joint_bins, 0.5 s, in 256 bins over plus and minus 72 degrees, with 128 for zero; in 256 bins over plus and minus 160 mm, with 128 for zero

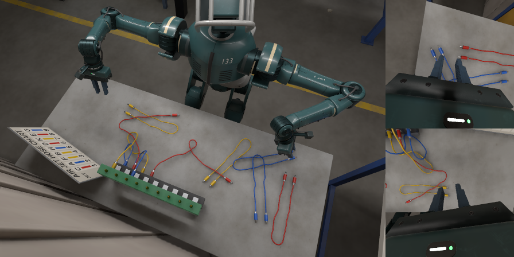R joints 111 97 -87 120 -85 92 14, 361 -431 1034, 33 5 -94, 17 -99 0, 28. L joints 91 89 -92 136 -112 110 133, 296 433 939, 1 49 -87, 100 -2 0, 28. Torso joints 350. Base. Camera 742 191 1935, -36 -18 -91, -37 93 -3

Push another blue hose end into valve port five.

137 128 120 128 127 129 128 66 132 114 92 112 133 127 188 66 128 128 128 128
